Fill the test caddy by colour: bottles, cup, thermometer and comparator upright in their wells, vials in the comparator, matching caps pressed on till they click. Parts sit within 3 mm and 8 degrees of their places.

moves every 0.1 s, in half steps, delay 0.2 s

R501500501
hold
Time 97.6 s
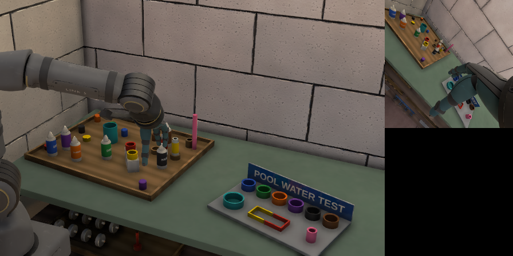C526 R478646514500600500533500595080t513490603i520589604m505590605e395592490

Ri501500500
Rm501500500
Ri502500500m502500500
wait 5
R501494501
R501480501e500482500
R500466503e500464500
R500458503e500454500
R501464501e500460500
hold
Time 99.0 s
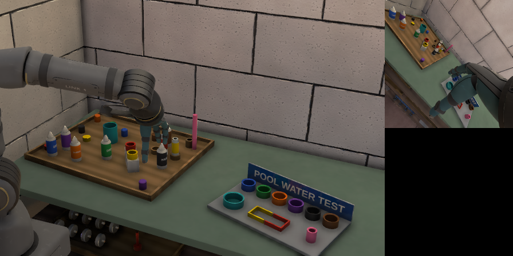C526 R478642515500600500533500595080t513490603i520589604m505590605e395588490

hold
hold
hold
B501498499
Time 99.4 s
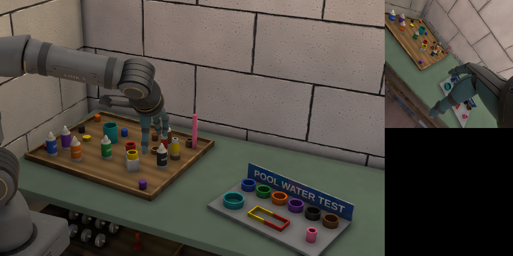C526 R478639514500600500533500595080t513490603i520589604m505590605e395585490

B505491497
R501500501 B513478492
B520465488
B525455484
B528451482
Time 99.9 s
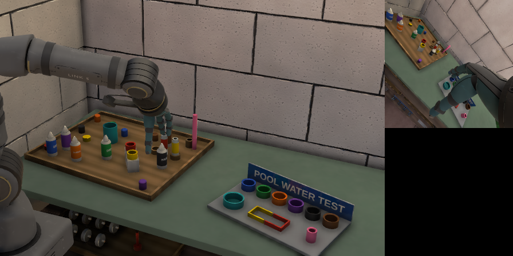C526 R485638514501600500534500594080t513490603i520589604m505590605e405585491

B528450482
B526455484
B521463487
B515475491
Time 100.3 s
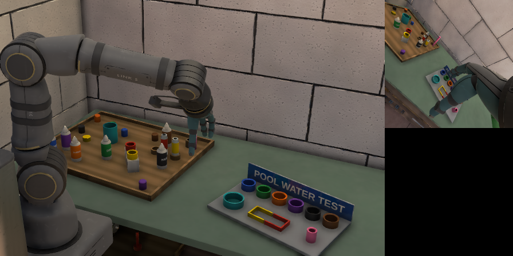C526 R511639514500600500539500592080t513490603i520589604m505590605e428585495

B507488496
hold
hold
hold
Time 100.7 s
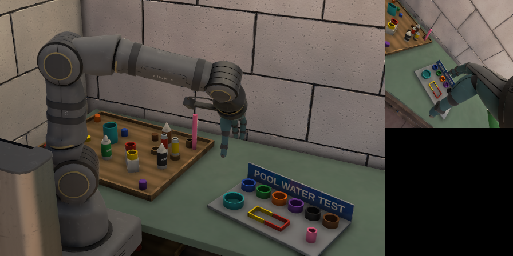C526 R522639513500600500541500591080t513490603i520589604m505590605e436585495

hold
R495492519500502500500t500502501i500495501m500498500
R484482539500504500500t500507501i500490501m500492500
R469472567500506500500t500512501i500486501m500488500
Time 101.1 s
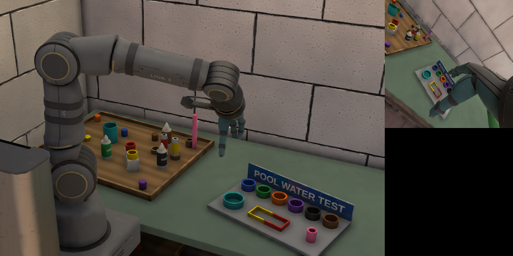C526 R521639513500600500541500591080t513490603i520589604m505590605e436585495

R460474588500508500500t500512501i500488500m500488500
R451494605500510500500i500489500m500488500
R449522611500510500500t500506499i500496500m500489500
R447546614500510500500t500503498i500496500m500495500
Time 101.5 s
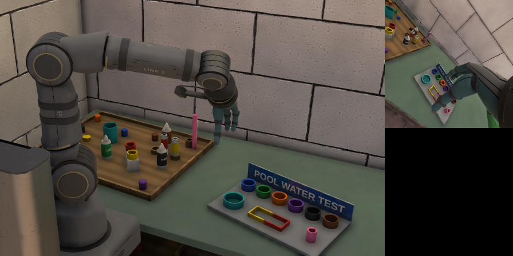C526 R516635524500600500544500590061t513501606i520574606m505577605e428585495

R448560612500510500500t500507499i500497500m500496500
R446566611500512500500t500502500i500496500m500497500
R449566611502512501500t501513499i500491499m500491498
R448566612502512501500t500503500i500499500m500499500
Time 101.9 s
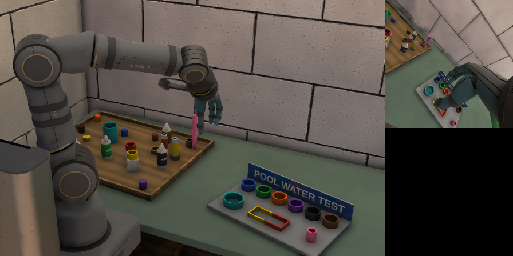C526 R507642543500600499550500587048t513508604i520568606m505569605e423586494

R449566611502510501500t500510499i500497499m500496499
R446568611500510500500t499497500i500504500m500504501
R448568609501510498500
R449568611500510500500
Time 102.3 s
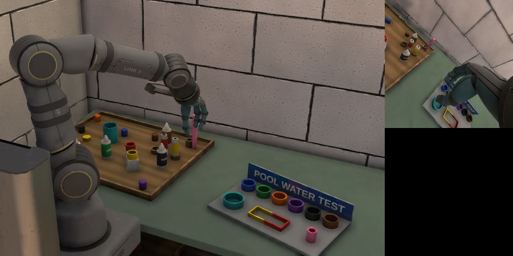C526 R498654561500600500555501583036t513515604i520564605m505565605e425586496

R452566608500510500500m500501500
R455558597502510501500
R461550584503508500500
R464540576504508501500
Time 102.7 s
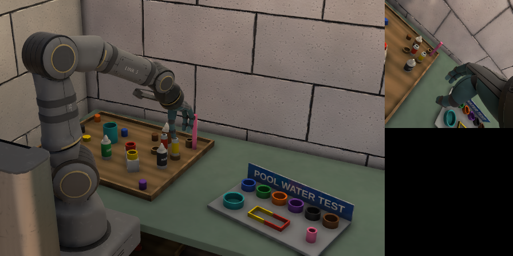C526 R490665579500600498560502580043t512511604i520567605m505568605e433585503

R464544579504508501500
R461552589503508500500
R465554585501508498500
R471548571
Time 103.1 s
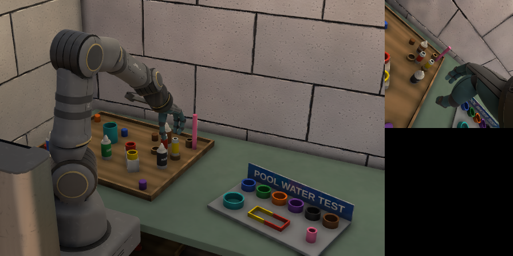C526 R483673592499600499564501577043t512511604i520567605m505568605e448587508

R482530545501506498500
hold
R498504506
hold
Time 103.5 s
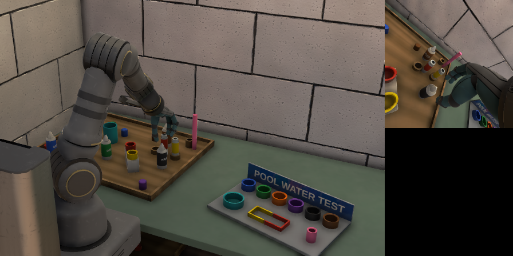C526 R478681604500600499567501574043t512511604i520567605m505568605e455591517

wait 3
R502498501
R503498500
hold
R503498500
hold
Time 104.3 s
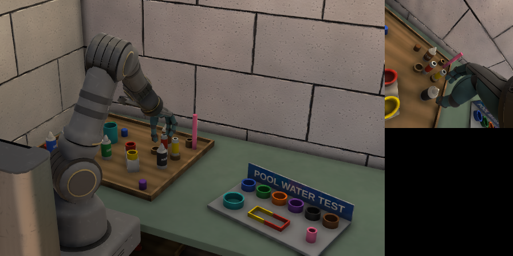C526 R478680604500600500567500574043t512511604i520567605m505568605e455591517

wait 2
R499510502
R499524502500498500500
R499540504
R499550504e521516525
